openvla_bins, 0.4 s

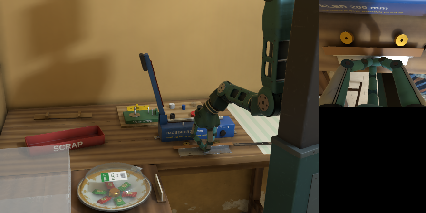R 171 152 1709, -2 92 39, 95 14 -28, 2, tips 0 -8 148, 7 4 148, -10 6 150. Base. Camera 834, 1 -92 -39

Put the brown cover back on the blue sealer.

128 107 124 128 128 128 35 128 133 124 122 125 121 135 124 120 128 128 128
